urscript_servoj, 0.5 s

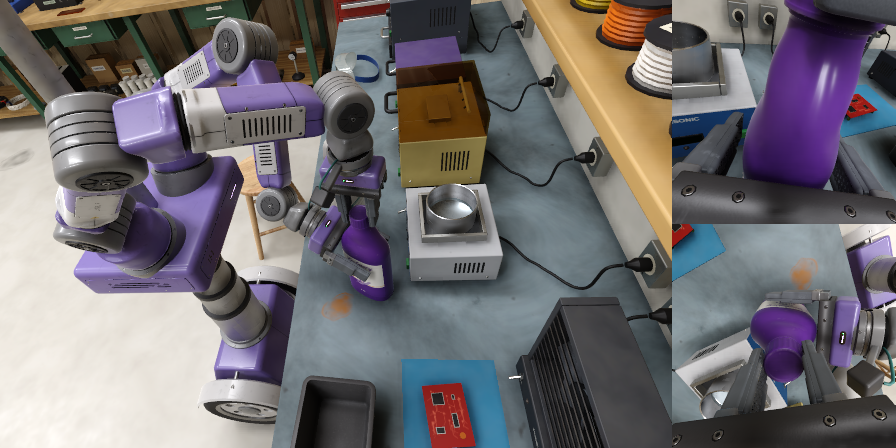R joints 7 35 24 81 146 -75 130, 516 -155 1123, 0 0 -100, -97 25 1, 38. L joints -20 63 15 112 21 -59 142, 528 -159 1002, 85 -37 -37, -40 -92 0, 84. Torso joints 292. Camera 590 -604 1635, -17 63 -75, 98 7 -16
servoj([0.1136, 0.6170, 0.4193, 1.4118, 2.5442, -1.3074, 2.2709]) # right
rq_move(151) # right
servoj([-0.3519, 1.0915, 0.2691, 1.9563, 0.3602, -1.0354, 2.4783]) # left
rq_move(28) # left
set_torso([0.292])

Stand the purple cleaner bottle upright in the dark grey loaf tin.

servoj([0.1088, 0.6104, 0.4173, 1.4225, 2.5350, -1.2960, 2.2792]) # right
rq_move(176) # right
servoj([-0.3724, 1.0803, 0.2603, 2.0057, 0.3794, -1.0813, 2.5039]) # left
rq_move(1) # left
